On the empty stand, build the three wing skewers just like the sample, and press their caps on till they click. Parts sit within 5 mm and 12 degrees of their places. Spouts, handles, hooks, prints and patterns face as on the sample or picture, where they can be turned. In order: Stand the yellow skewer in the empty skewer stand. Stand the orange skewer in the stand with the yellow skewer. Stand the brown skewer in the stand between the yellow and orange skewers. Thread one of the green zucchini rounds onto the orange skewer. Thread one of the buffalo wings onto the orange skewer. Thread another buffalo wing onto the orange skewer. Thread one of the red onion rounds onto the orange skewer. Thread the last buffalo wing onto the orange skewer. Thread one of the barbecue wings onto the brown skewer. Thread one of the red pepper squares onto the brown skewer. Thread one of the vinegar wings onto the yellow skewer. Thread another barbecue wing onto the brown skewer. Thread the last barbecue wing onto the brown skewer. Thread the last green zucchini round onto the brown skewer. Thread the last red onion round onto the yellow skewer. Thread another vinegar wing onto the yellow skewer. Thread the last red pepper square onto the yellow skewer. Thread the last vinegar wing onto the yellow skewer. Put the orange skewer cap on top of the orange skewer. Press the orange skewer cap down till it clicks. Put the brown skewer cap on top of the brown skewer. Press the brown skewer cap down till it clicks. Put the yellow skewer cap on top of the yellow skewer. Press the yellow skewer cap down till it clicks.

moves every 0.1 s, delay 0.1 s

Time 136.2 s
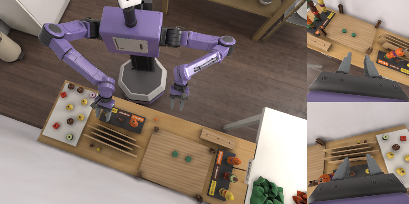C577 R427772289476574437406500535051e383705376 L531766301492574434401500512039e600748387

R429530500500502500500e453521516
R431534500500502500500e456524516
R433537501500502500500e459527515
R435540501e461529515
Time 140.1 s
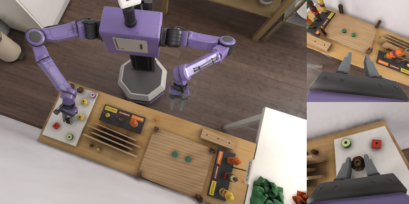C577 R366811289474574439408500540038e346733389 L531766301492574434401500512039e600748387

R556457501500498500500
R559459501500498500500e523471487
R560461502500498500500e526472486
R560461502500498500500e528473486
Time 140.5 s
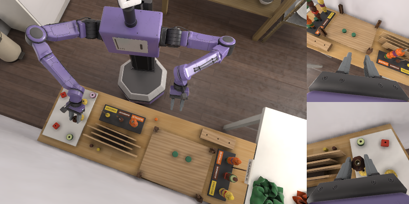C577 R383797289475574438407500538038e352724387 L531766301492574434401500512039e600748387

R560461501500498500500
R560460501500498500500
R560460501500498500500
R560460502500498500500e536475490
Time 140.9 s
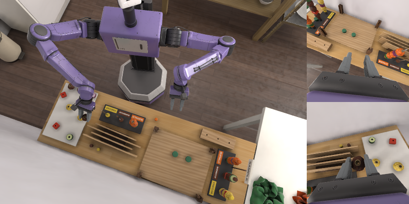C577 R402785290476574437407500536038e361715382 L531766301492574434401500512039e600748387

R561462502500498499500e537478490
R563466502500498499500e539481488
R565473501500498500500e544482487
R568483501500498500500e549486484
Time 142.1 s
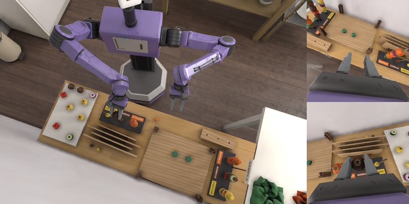C577 R448772291478574437406500533038e395703372 L531766301492574434401500512039e600748387

hold
R499505500
R499510499
R499516499
R499518499
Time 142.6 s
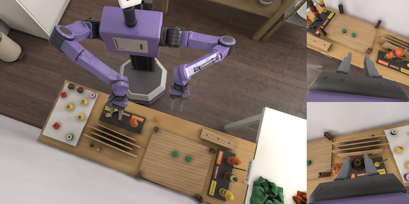C577 R448774291478574437406500533038e395703372 L531766301492574434401500512039e600748387

R500514500
hold
hold
hold
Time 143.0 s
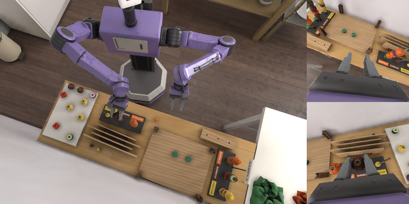C577 R448777291478574436406500533038e396704370 L531766301492574434401500512039e600748387

hold
R499511500
R499522500e502508492
R500537500e505512487
R500548500e508516483
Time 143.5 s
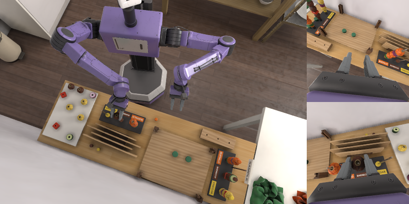C577 R448780291478574437406500533038e397705370 L531766301492574434401500512039e600748387

R500555500e511518481
R500558500e512521480
R500557500e513522480
R500553500e512522481
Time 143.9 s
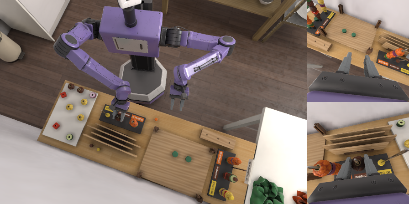C577 R448795291478574436406500533038e400710364 L531766301492574434401500512039e600748387

R500543501
R500532501
R500519501
hold
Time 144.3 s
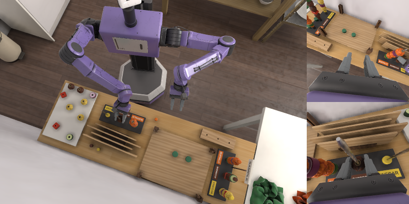C577 R448809291478574436406500533038e403716359 L531766301492574434401500512039e600748387

hold
hold
hold
R500500500500500500500
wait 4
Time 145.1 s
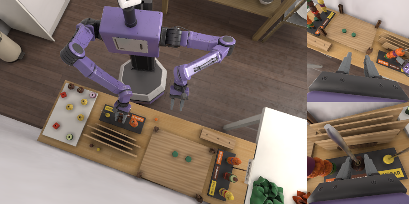C577 R448811291478574436406500533038e404717359 L531766301492574434401500512039e600748387

hold
hold
hold
R500500500500500500511
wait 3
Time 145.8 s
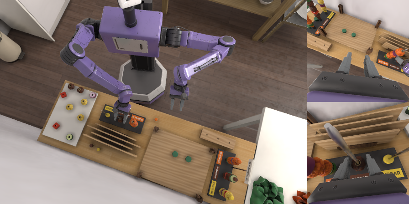C577 R448811291478574436406500533049e404717359 L531766301492574434401500512039e600748387

R500497501
R501489505501500500500
R503477510
R506459517
R507444522e489469527
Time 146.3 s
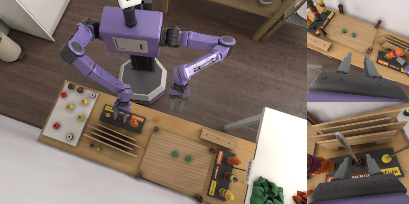C577 R448807293478574437405500533049e403715360 L531766301492574434401500512039e600748387

R508434525e486467532
R503431525e482469534
R488434520500502500500e475473535
R470443514500504500500e466479534
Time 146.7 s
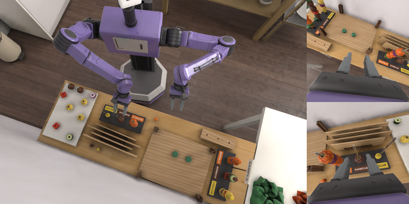C577 R450787300478574437405500533049e400705369 L531766301492574434401500512039e600748387

R450459503500506500500e458489529
R436476495500508500500e454498523
R427489488501508500500e453506518
R424496485500509500500e454510516
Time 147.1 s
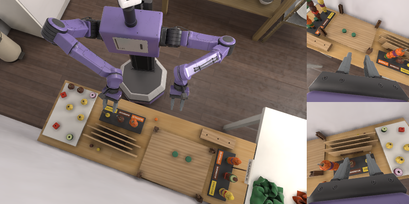C577 R435774301475574438408500538049e388700379 L531766301492574434401500512039e600748387

R423501485500508500500e456514515
R424504486500508501500e459516514
R424508486500508501500e461519512
R425512485500508501500
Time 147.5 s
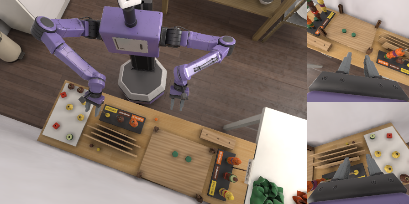C577 R411774296469574441411500546049e373704384 L531766301492574434401500512039e600748387

R425517485500508500500
R427522485500508500500
R428525486500508500500e473525505
R430528486500508501500e475527503
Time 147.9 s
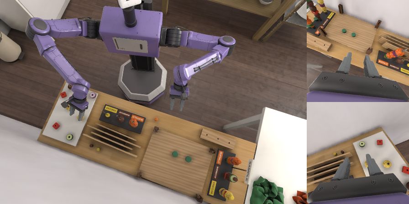C577 R388779291465575444415500553049e362710387 L531766301492574434401500512039e600748387

R431531487500507501500
R432533487500507500500
R432535487500507500500
R434536487499507500500e486525496
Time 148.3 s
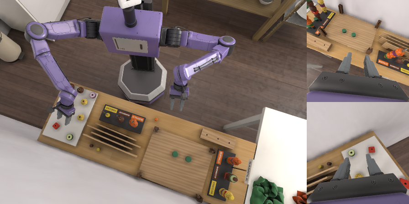C577 R366789287460575447420500560049e354719388 L531766301492574434401500512039e600748387

R437540488499507501500e489526492
R443544490499506501500
R457545493
R471541495500502500500
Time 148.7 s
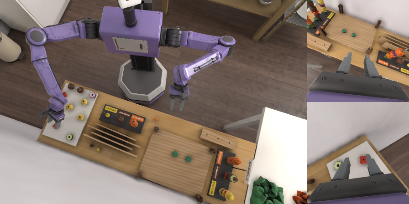C577 R346802283456574450425500566049e351727386 L531766301492574434401500512039e600748387

R486527498
R495514499
hold
hold
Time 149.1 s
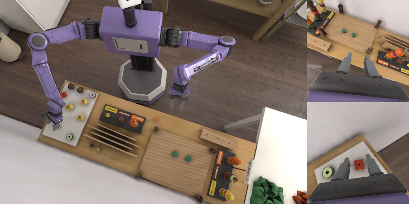C577 R340811282455574450425500567049e350731383 L531766301492574434401500512039e600748387

hold
R500501500
R501509500
R501518500500500500497
R501525500e501511492
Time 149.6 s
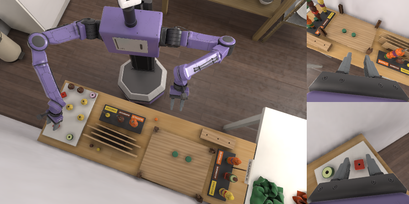C577 R340811282455574450425500567049e350732382 L531766301492574434401500512039e600748387

R500525499500500500497
R501519500
R500510500500500500497
hold
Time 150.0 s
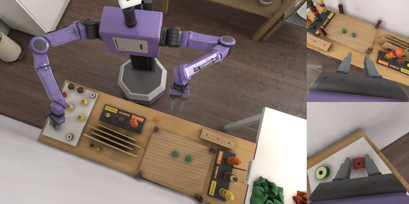C577 R341819282455575451426500567044e351735380 L531766301492574434401500512039e600748387

R500500501500500500497
hold
R500500500500500500497
hold
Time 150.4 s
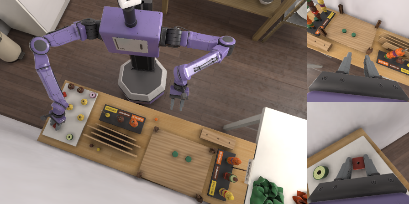C577 R341820282455574450426500567038e351735379 L531766301492574434401500512039e600748387

hold
R503486500
R508473501500499500500
R524461502500497500500
R541460504500495500500e502480510
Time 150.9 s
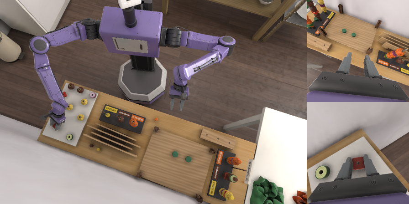C577 R341817282455574450425500567037e351733380 L531766301492574434401500512039e600748387

R557462504500493500500e506479506
R565466505500493500500e510479502
R569468505500492500500e514477498
R569469506500492500500e517477496
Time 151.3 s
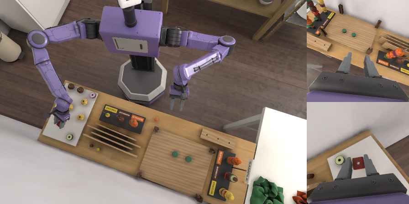C577 R356804283459574447421500562037e352727383 L531766301492574434401500512039e600748387

R570468506500492500500e520476494
R570469506500492500500e523476493
R570469506500492500500e525476492
R570469506500492500500e527477492
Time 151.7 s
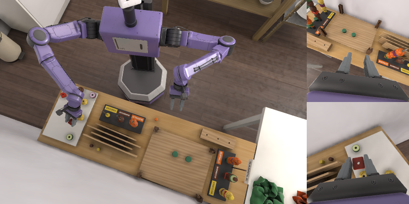C577 R378794285463574444416500555037e358719381 L531766301492574434401500512039e600748387

R570469506500492500500e529478491
R570469506501492500500
R570469505501492500500
R570468505500492500500
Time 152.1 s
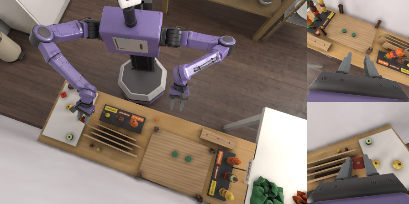C577 R401785287468574441412500547037e367712379 L531766301492574434401500512039e600748387

R570469506500492499500e534483493
R571470506500491499500e534486493
R571475507500492499500e537489491
R571482506500493500500e541491489
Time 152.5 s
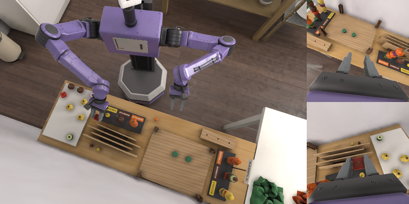C577 R423775289473574438408500539037e379706376 L531766301492574434401500512039e600748387

R563495506500495500500
R551505505
R532508503
hold
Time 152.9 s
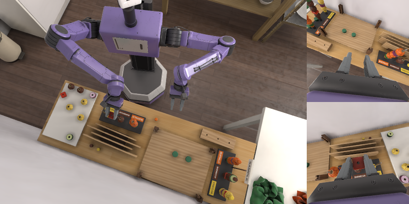C577 R444771291477574437406500533037e392703373 L531766301492574434401500512039e600748387

hold
hold
hold
R500500500
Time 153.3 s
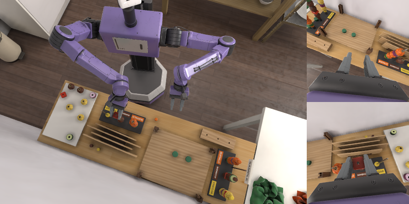C577 R448772291478574437406500533037e395703372 L531766301492574434401500512039e600748387

hold
hold
hold
R500504500
R500509500
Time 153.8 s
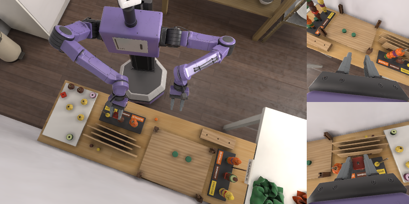C577 R448772291478574437406500533037e395703372 L531766301492574434401500512039e600748387

R500514500
R499516500
R499512500
hold
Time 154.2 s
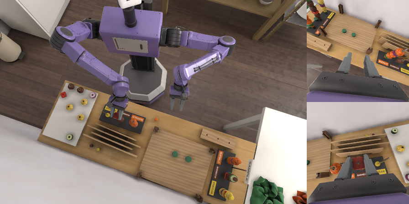C577 R448776291478574437406500533037e396704371 L531766301492574434401500512039e600748387

hold
hold
hold
R500512500
R500524500e503508491
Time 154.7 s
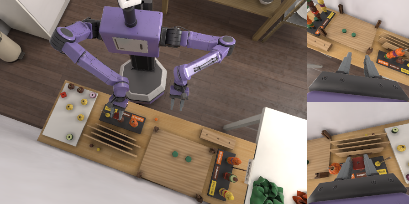C577 R448777291478574437406500533037e396704370 L531766301492574434401500512039e600748387

R500540500e506513486
R500550500e508517482
R500555500e511519481
R500555501e511519481
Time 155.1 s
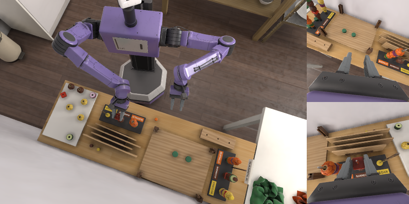C577 R448789291478574437406500533037e398707367 L531766301492574434401500512039e600748387

R500546501
R500534501
R500520500
hold
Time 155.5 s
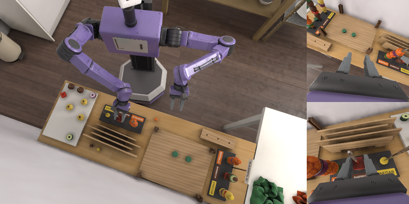C577 R448802291478574437406500533037e401713362 L531766301492574434401500512039e600748387

hold
R500502501
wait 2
R500500499500500500500
hold
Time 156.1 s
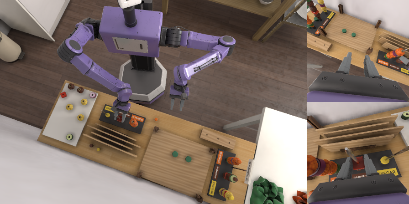C577 R448804291478574437406500533037e402713361 L531766301492574434401500512039e600748387

hold
hold
hold
R500500500500500500514
hold
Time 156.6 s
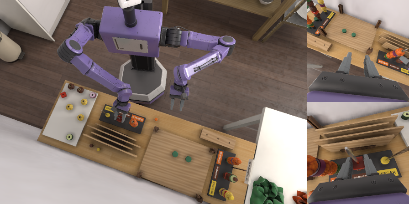C577 R448804291478574437406500533037e402714361 L531766301492574434401500512039e600748387

hold
hold
R500497502
R502487506
R503474512
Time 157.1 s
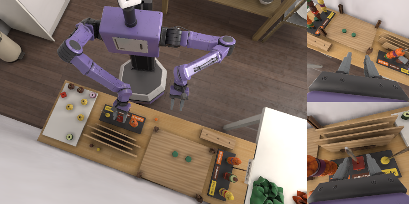C577 R448804291478574437406500533051e402713361 L531766301492574434401500512039e600748387

R503458521e489476522
R498450529501502500500
R483455535501509500500
R466470539501518500500
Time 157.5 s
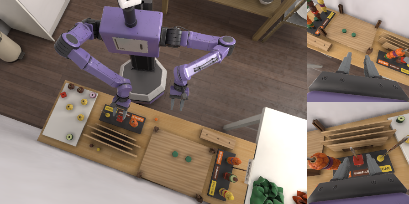C577 R448793296478574437406500533051e399707367 L531766301492574434401500512039e600748387

R450490540500526500500e493477529
R439506539500531500500
R434516538500532500500
R432520538501532501500
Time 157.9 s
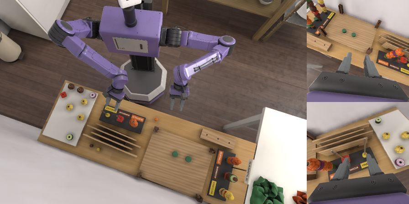C577 R436787309465574443415501553051e396699377 L531766301492574434401500512039e600748387

R432521538501532501500e495492514
R432521539501532501500e493495511
R432522539500532500500e491497509
R432522539500532500500e490498508
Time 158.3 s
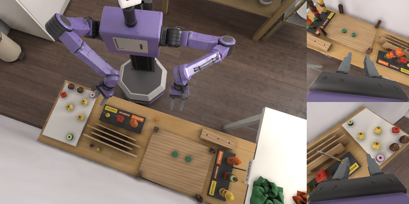C577 R415793320448574459438500578051e394696382 L531766301492574434401500512039e600748387

R433522539500532500500e489499506
R434522540500532501500e488501504
R437522539500532501500e488503501
R442523537500530501500e487505499
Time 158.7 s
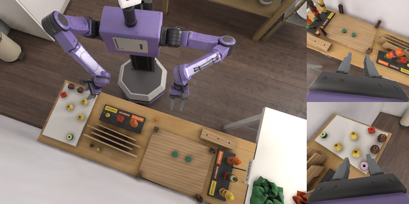C577 R394800332437575478468500595051e390695384 L531766301492574434401500512039e600748387

R453525530500522500500e488507495
R465525523e489508492
R479519514e493506493
hold
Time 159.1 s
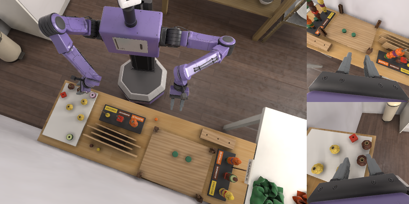C577 R377807342433575495494501600051e386697384 L531766301492574434401500512039e600748387

hold
hold
hold
hold
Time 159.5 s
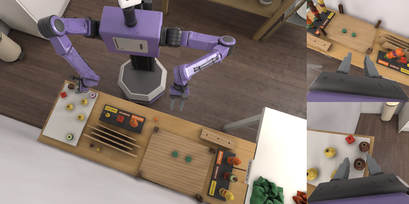C577 R375810344433574496495500600051e385698382 L531766301492574434401500512039e600748387

R500509500
R500519500
R500526500
R500526500
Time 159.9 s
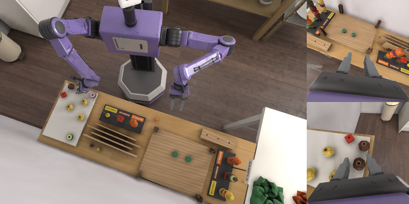C577 R375813344433574496495500600051e386699381 L531766301492574434401500512039e600748387

R500518500
R500510501
hold
R500501500500500500497
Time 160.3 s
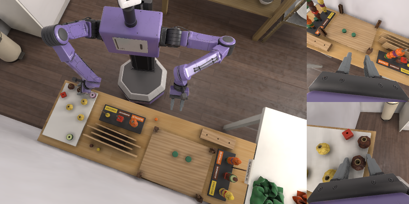C577 R375819344433574497495500600051e388703375 L531766301492574434401500512039e600748387

hold
R500500500501500500497
hold
R500500500500500500497
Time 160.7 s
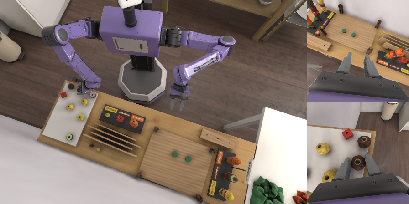C577 R375819344433574497495500600045e388703374 L531766301492574434401500512039e600748387

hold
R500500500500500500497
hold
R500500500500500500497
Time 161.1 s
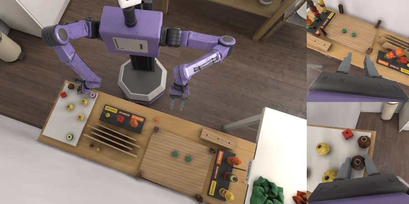C577 R375819344433574497495500600040e388703374 L531766301492574434401500512039e600748387

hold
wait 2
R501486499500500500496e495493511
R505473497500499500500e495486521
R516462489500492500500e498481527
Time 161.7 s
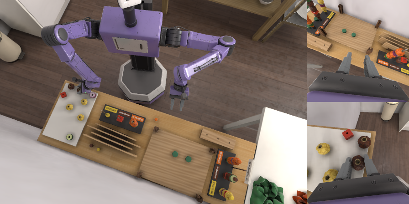C577 R375818344433574497495500600038e388703375 L531766301492574434401500512039e600748387

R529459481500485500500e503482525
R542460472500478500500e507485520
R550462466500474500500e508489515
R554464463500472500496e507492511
